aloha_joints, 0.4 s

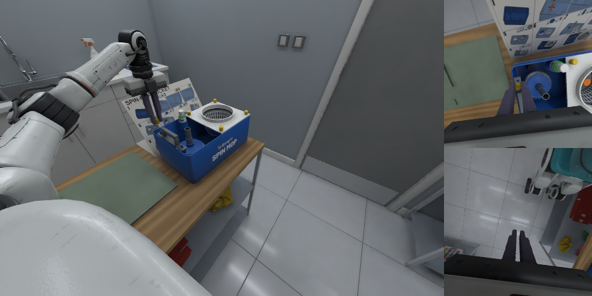R joints 115 64 -88 118 -68 105 -127, 362 -279 310, 0 2 -100, -6 100 2, 9. L joints 78 68 -53 65 -106 111 74, 458 580 241, 0 0 -100, 99 -14 0, 17. Torso joints 390. Base. Head 34 40. Camera 140 48 568, 63 43 -65, 56 -83 0
[1.355, 1.186, -0.920, 1.130, -1.852, 1.936, 1.294, 0.13, 2.003, 1.122, -1.539, 2.051, -1.189, 1.838, -2.219, 0.07, 0.390, 0.000, 0.000, 0.000, 0.599, 0.701]

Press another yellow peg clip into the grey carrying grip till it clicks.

[1.271, 1.210, -0.924, 1.174, -1.818, 1.861, 1.323, 0.06, 2.003, 1.122, -1.539, 2.051, -1.189, 1.838, -2.218, 0.07, 0.390, 0.000, 0.000, 0.000, 0.598, 0.701]
